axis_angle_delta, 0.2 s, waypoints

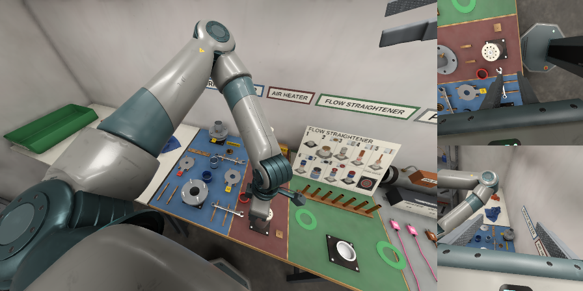R 595 -45 738, 11 92 -37, 97 -2 23, 128. L 356 40 226, 1 -1 -100, -98 -22 -1, 34. Base. Camera 125 42 769, 59 37 -71, 53 -85 0

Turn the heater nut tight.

right position: 0.0 0.0 0.0; rotation: -0.84 -0.48 0.26 0.1
left position: -1.6 1.1 0.6; rotation: 0.57 0.80 0.17 0.4
base: 0.0 0.0 0.0
